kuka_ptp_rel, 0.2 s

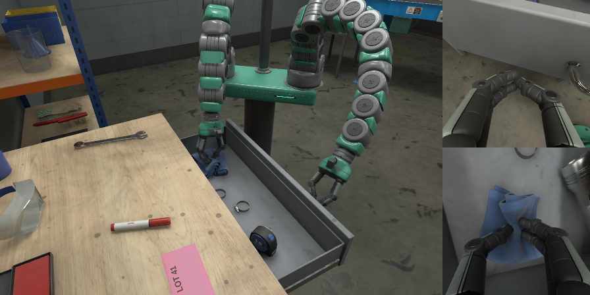R joints -12 13 -6 27 14 6 54, 646 -68 41, 28 2 -96, 65 -74 18, 8, tips 0 -13 144, 12 12 146, -12 13 146. L joints -12 14 36 20 3 8 0, 758 309 37, 60 -37 -71, -53 -85 0, 0, tips 0 5 145, 12 -4 146, -12 -5 146. Camera 1422 225 694, -77 -25 -59, -29 96 -3

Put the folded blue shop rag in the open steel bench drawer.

R: PTP_REL {A1 -0.16, A2 -0.11, A3 -0.35, A4 0.68, A5 0.12, A6 -0.99, A7 0.13}
R: GRIP(0.0)
